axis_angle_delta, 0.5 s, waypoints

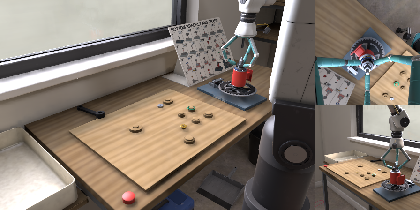R 158 -696 131, 0 0 -100, 29 96 0, 40, tips 0 -27 167, 23 13 167, -23 13 167. Base. Camera 72 459 532, 33 -82 -46, -93 -38 0

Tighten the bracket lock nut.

position: -0.1 -0.1 0.0; rotation: -0.01 0.00 1.00 67.5; gripper: 4.0; thumb: 0.0 0.0 0.0; index: 0.0 0.0 0.0; middle: 0.0 0.0 0.0
base: 0.0 0.0 0.0
